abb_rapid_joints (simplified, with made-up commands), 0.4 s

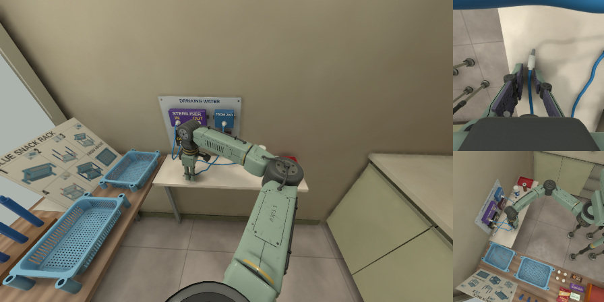R joints 50 89 -85 94 92 -89 -22, 775 -5 22, 3 11 -99, 91 -41 -1, 20. Torso joints 527. Base. Head -16 38. Camera 239 -24 565, 76 -22 -62, -28 -96 0
MoveAbsJ [50.3,88.6,-85.0,94.1,92.1,-89.3,-22.1], v10, fine, tool0;
g_MoveTo 20.1;
Set_torso [527.0];
Set_base [0.0,0.0,0.0];
Set_head [-16.0,38.0];

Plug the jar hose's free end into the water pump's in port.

MoveAbsJ [47.6,90.2,-86.2,92.9,91.0,-91.3,-14.1], v30, fine, tool0;
Set_base [0.1,0.1,0.0];
